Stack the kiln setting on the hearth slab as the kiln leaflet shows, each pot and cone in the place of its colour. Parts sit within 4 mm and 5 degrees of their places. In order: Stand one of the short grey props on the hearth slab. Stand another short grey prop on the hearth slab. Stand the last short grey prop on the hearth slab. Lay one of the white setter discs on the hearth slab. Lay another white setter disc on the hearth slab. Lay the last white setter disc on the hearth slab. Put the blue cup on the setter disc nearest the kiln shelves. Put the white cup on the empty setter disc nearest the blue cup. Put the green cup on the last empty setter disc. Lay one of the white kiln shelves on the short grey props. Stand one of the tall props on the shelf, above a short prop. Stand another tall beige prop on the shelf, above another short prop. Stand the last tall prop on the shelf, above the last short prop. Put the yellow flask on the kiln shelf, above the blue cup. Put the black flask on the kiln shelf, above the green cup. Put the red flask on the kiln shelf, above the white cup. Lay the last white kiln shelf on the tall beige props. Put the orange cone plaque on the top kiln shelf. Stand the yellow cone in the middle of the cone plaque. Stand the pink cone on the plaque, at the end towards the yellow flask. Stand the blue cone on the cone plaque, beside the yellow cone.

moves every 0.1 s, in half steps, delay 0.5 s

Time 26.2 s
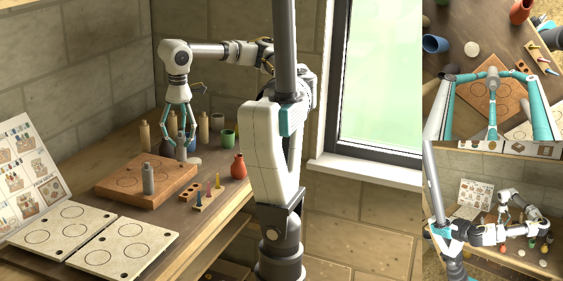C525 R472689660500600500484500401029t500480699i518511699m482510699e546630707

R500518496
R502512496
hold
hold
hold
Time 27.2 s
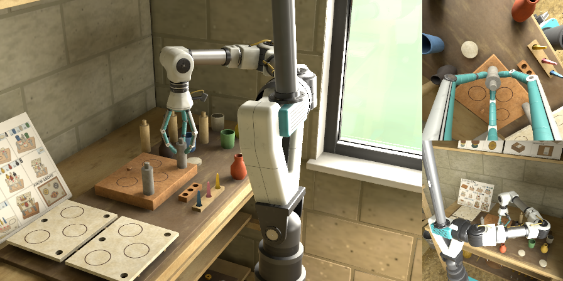C525 R473696660499600499484499401029t500480699i518511699m482510699e548633708

Rt500499500i501501500m498501500
Rt500498500i501501500
Rt500497500i502501500m498501500
Rt500493501i506503500m493504500
Ri505503500
hold
Rt500498500
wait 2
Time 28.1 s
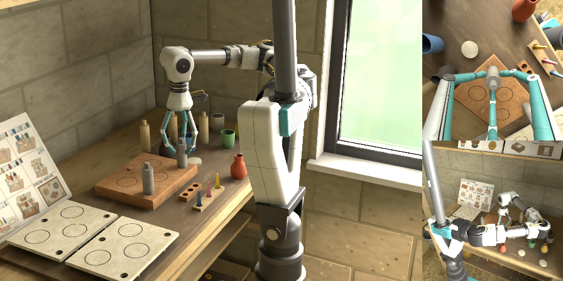C525 R472696660499600499484499401036t500476699i522513699m479512700e548633708

hold
R502476496t500499500i501500500
R502452500
R497418510
R495398527
R487406560
R481428593
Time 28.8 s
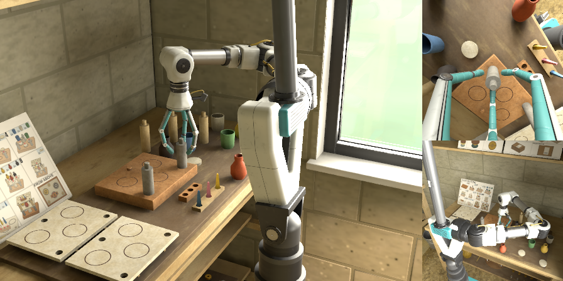C525 R473695660499600499484499401049t500469699i526515699m473516700e548633708

R476462620e530484502
R473486634
R474502640
R472508642
R472508642
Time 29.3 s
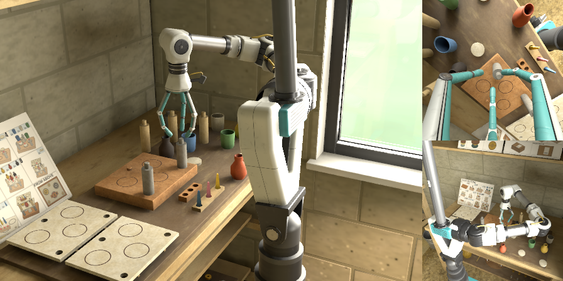C525 R471679668499600499484499401049t500469699i527515699m473516700e548628708

R472510640
R472510640504502500500
R472510640
R472510640
R472510640
